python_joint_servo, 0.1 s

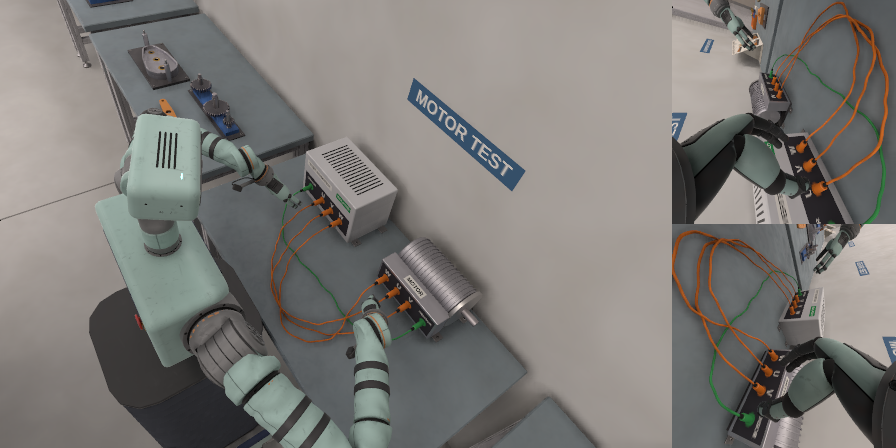R joints 26 81 -39 129 68 -45 -12, 418 -255 188, 52 -17 -84, 29 96 -2, 54, tips 13 6 105, 17 73 105, 3 73 105. L joints 29 74 -40 132 62 -55 0, 412 217 189, 52 18 -84, -31 95 1, 54, tips 13 -6 104, 18 -73 105, 3 -73 105. Torso joints 369. Base. Camera -57 -539 1208, 42 46 -78, 83 -55 12
right.servo_j([0.459, 1.406, -0.675, 2.248, 1.192, -0.779, -0.201])
right.gripper.move(0.054)
right.move_thumb(0.013, 0.006, 0.105)
right.move_index(0.017, 0.073, 0.105)
right.move_middle(0.003, 0.073, 0.105)
left.servo_j([0.507, 1.289, -0.701, 2.311, 1.082, -0.952, 0.005])
left.gripper.move(0.054)
left.move_thumb(0.013, -0.006, 0.104)
left.move_index(0.018, -0.073, 0.105)
left.move_middle(0.003, -0.073, 0.105)
torso.move(0.369)
base.move(0.000, 0.000, 0.000)

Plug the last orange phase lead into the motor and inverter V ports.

right.servo_j([0.421, 1.448, -0.640, 2.292, 1.169, -0.762, -0.140])
right.gripper.move(0.055)
right.move_thumb(0.013, 0.006, 0.104)
right.move_middle(0.003, 0.073, 0.106)
left.servo_j([0.479, 1.315, -0.670, 2.363, 1.054, -0.975, 0.087])
left.move_index(0.018, -0.072, 0.105)
